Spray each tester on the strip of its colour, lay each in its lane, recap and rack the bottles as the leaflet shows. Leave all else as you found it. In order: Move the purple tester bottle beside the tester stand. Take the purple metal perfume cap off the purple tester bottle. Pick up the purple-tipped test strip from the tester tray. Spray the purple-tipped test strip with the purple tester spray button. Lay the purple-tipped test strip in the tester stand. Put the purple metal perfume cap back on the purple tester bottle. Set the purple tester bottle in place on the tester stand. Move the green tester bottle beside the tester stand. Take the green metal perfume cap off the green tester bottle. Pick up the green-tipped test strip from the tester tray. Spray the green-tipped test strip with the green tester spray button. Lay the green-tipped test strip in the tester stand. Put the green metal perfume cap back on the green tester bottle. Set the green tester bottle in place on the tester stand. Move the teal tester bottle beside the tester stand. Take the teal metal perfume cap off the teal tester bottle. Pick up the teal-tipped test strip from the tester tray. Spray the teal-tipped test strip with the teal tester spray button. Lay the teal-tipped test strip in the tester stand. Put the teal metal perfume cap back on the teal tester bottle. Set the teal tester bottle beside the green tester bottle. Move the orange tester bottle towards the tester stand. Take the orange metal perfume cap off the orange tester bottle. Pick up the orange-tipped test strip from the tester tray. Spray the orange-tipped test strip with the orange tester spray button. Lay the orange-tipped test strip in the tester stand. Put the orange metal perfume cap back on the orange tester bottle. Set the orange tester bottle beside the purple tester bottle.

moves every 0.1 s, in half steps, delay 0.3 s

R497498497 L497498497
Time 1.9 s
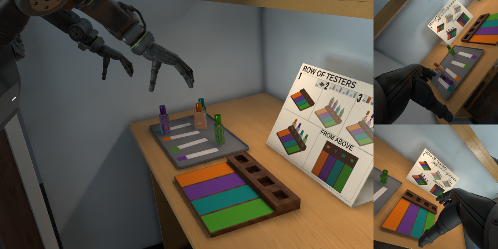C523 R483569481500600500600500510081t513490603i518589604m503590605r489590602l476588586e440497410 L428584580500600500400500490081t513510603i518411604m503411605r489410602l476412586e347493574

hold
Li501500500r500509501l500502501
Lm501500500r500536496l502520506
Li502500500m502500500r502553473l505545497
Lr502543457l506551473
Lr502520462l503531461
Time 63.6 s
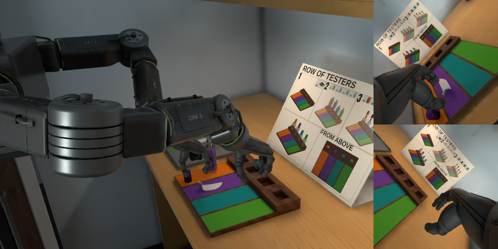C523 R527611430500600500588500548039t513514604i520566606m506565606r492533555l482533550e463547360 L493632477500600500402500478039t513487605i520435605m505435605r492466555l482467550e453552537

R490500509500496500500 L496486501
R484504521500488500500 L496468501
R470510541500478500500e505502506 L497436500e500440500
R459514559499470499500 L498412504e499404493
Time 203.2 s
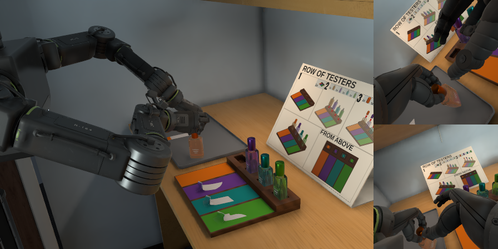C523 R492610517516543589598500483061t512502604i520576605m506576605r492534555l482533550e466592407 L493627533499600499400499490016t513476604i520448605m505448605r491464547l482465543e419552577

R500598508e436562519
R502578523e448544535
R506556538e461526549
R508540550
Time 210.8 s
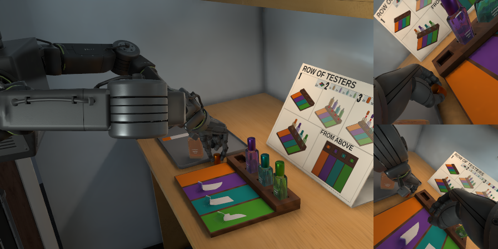C523 R507615477497599513578494562006t513529604i520547605m505547605r492534556l482533551e476545387 L510646519500600501405500468016t513476604i520448606m505448605r491464547l482465543e440564557

R500496494493496498500m500501500 L497496500t500501500i500499500m500499500
Lt500501500i500499500m500499500
Rr500501500 Lt500502500i499498500m500498500
Lt500502500i500498500m500498500
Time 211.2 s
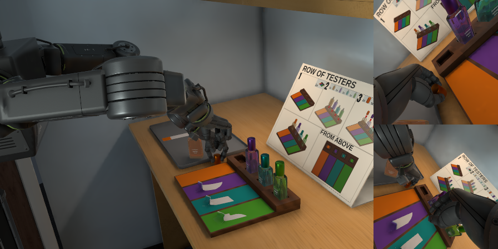C523 R508613473500600501572500569004t513531604i520548606m505548606r492533556l483533550e476541388 L509646519500600501405500468017t513477604i520448606m505448606r491464547l482465543e440564557

Lt500504500i500494500m500494500r500501501l500501501
Lt500503500r500502503l500500502
Lt500501500r500501505l500501503
Lt500499500l501502505
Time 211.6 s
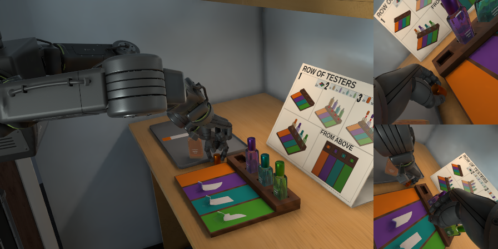C523 R508613473500600500572500569004t513531604i520547606m505548605r492534556l483533550e476541389 L509646519500600501405500468022t513480604i520445606m505445606r491464547l482465543e440564557

Lr500500502
R497500500 L497498500r500500502l500500502
Ll500500501
Lr500500502l500500501
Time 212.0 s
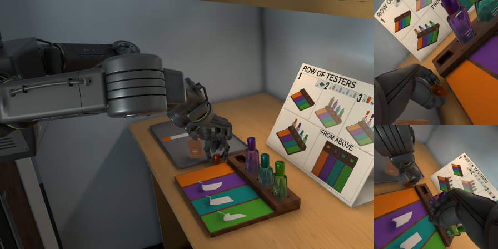C523 R508613473500600500572500569004t513531604i520547606m505548605r492534556l483533550e476541389 L509646519500600501405500468028t513481604i520441606m505440606r491466552l482467547e440564557

hold
Lr500500502l501500501
hold
hold
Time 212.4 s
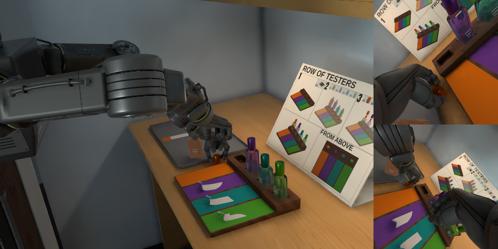C523 R508613473500600500572500569004t513531604i520547606m505548605r492534556l483533550e476541389 L509646519500600501405500468028t513481604i520441606m505440606r491466554l482467549e440564557

L497484500t500504500i500496500m500496500
L497468500
L497440500
L499418499t500498500i500502499m500502499e498454513
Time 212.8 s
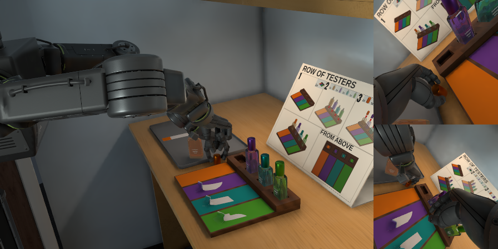C523 R508613474500600500572500569004t513531604i520547606m505548605r492534556l483533550e476541389 L509646519500600501405500468028t513481604i520441606m505440606r491466555l482467550e440564557

L497400500e497444514
R499498501 L497394503t500498500i500502500m500503500e491436519
R495500507e502500511 L490402512
R494500520e505502523 L479418527
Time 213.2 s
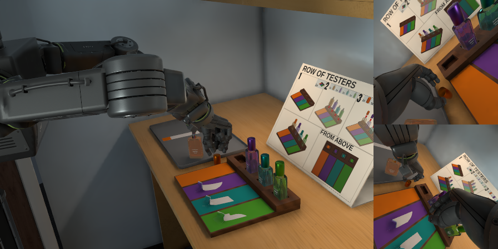C523 R508613474500600500572500569004t513531604i520547606m505548605r492534556l483533550e476541389 L509636519500600501405501468032t513483604i520438605m505438605r491466555l482467550e439557560

R486500543e508498541 L463444551
R479502569 L446470571499502501500
R472504594 L433488592499504501500
R469504613 L427498603
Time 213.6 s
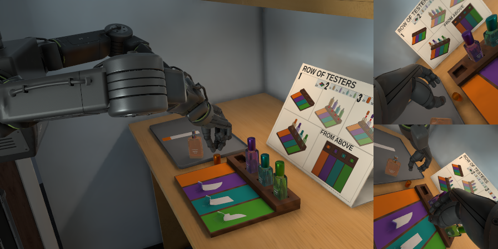C523 R508614475500600500572500569004t513531604i520547606m505548605r492534556l483533550e477541392 L508620522500600501405501468030t513482604i520439605m505440605r491466555l482467550e434548566

R467504623e504518616 L423500609
R464504626e495514619 L422500607500502500500
R464504626e488520623 L421498606
R464504626 L421498606500504503500
